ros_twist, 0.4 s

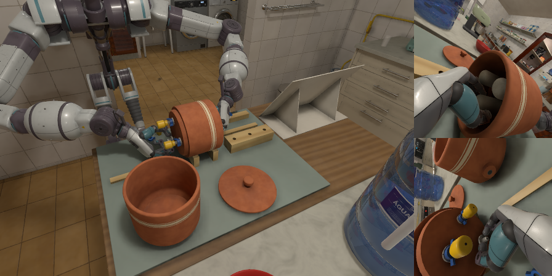R 703 132 71, -8 98 -15, 71 -5 -70, 11, tips 25 35 133, 26 78 136, 8 55 81. L 703 249 86, -5 -93 -37, -99 0 14, 41, tips 22 -28 153, 30 -88 154, 6 -90 154. Base. Camera 1372 -52 656, -68 35 -64, 44 90 2

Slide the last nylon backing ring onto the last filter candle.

right_twist: {linear: {x: -0.001, y: 0.019, z: 0.000}, angular: {x: 0.00, y: 0.00, z: 0.00}}
right_gripper: {position: 0.000}
right_thumb: {thumb_x: 0.000, thumb_y: 0.000, thumb_z: 0.000}
right_index: {index_x: 0.000, index_y: 0.000, index_z: 0.000}
right_middle: {middle_x: 0.000, middle_y: 0.000, middle_z: 0.000}
left_twist: {linear: {x: 0.000, y: 0.000, z: 0.000}, angular: {x: 0.00, y: 0.00, z: 0.00}}
left_gripper: {position: 0.026}
left_thumb: {thumb_x: 0.000, thumb_y: 0.000, thumb_z: 0.000}
left_index: {index_x: 0.000, index_y: 0.000, index_z: 0.000}
left_middle: {middle_x: 0.000, middle_y: 0.000, middle_z: 0.000}
cmd_vel: {linear: {x: 0.000, y: 0.000}, angular: {z: 0.000}}
